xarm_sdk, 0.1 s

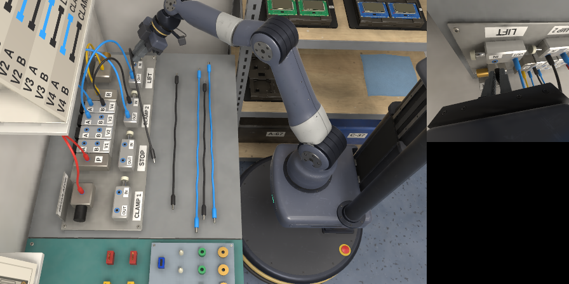R 634 -306 85, 64 23 -73, -34 94 0, 11. Base. Camera 426 545 1073, -4 -48 -88, -100 1 4
arm.set_servo_cartesian([633.5, -306.1, 84.7, 179.7, 43.0, -160.5])
arm.set_gripper_position(86)
base.move(0.0, 0.0, 0.0)

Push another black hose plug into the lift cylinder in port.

arm.set_servo_cartesian([633.4, -306.8, 79.6, 179.1, 42.7, -160.9])
arm.set_gripper_position(3)
base.move(-0.1, 0.0, 0.0)
